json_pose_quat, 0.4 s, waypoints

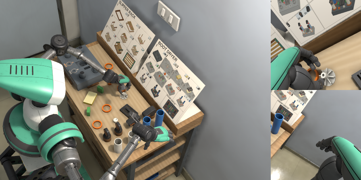R 431 -412 1105, 0 0 -100, 100 0 0, 96, tips 15 -12 123, 21 106 124, 4 106 125, -13 107 122, -28 104 102. L 582 102 839, 1 0 -100, -98 -18 0, 29, tips 15 -25 124, 24 -69 125, 6 -69 125, -10 -40 66, -22 -39 60. Base. Camera -104 -943 2378, 38 51 -77, 84 -54 5
{"right": {"position": [0.431, -0.412, 1.105], "rotation": [0.001, -0.707, -0.707, 0.002], "gripper": 0.096, "thumb": [0.015, -0.012, 0.123], "index": [0.021, 0.106, 0.124], "middle": [0.004, 0.106, 0.125], "ring": [-0.013, 0.107, 0.122], "little": [-0.028, 0.104, 0.102]}, "left": {"position": [0.582, 0.102, 0.839], "rotation": [0.001, -0.767, 0.642, -0.003], "gripper": 0.029, "thumb": [0.015, -0.025, 0.124], "index": [0.024, -0.069, 0.125], "middle": [0.006, -0.069, 0.125], "ring": [-0.010, -0.040, 0.066], "little": [-0.022, -0.039, 0.060]}, "base": [0.000, 0.000, 0.000]}

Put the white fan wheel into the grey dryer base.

{"left": {"position": [0.582, 0.102, 0.817], "gripper": 0.014, "thumb": [0.015, -0.033, 0.125], "index": [0.024, -0.061, 0.126], "middle": [0.006, -0.060, 0.126], "little": [-0.021, -0.039, 0.060]}}
